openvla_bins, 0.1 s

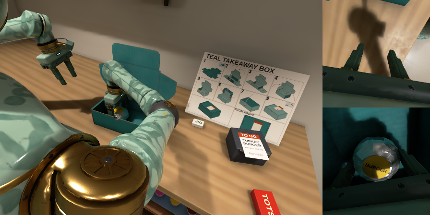R -195 29 777, -7 80 60, -34 55 -77, 89. L -387 -123 709, 15 73 67, -36 67 -65, 50. Base. Camera 523, 6 -80 -60

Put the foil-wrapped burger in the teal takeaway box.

128 128 128 128 128 128 241 128 128 128 128 128 128 116 128 128 128
